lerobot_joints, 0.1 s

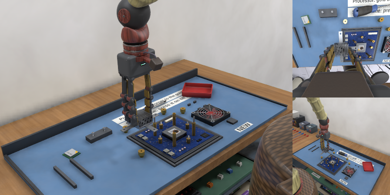R joints -29 11 35 100 -1 34 17, 474 242 132, 0 -1 -100, 22 -98 1, 49. Torso joints 253. Camera -304 622 596, 80 -41 -43, -48 -88 -4
{"j1.pos": -28.7, "j2.pos": 11.3, "j3.pos": 34.5, "j4.pos": 99.9, "j5.pos": -0.6, "j6.pos": 34.0, "j7.pos": 16.6, "grip.pos": 37, "t1.pos": 253.3}

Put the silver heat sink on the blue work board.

{"j1.pos": -33.1, "j2.pos": 14.1, "j3.pos": 33.5, "j4.pos": 96.3, "j5.pos": 0.3, "j6.pos": 35.6, "j7.pos": 20.3, "grip.pos": 31, "t1.pos": 253.3}
